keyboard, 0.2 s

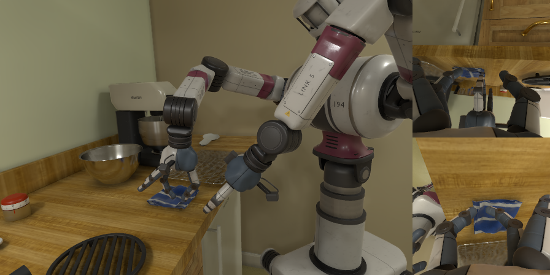R -92 302 637, -11 99 12, -96 -14 25, 16, tips 0 -18 145, 23 101 130, 0 16 147, -23 103 129. L 13 296 589, -56 74 36, -49 5 -87, 69, tips 0 44 145, 23 -103 129, 0 -43 147, -23 -103 129. Camera 347, -1 22 97, 100 5 0

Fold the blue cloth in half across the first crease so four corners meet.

R> d1 f10
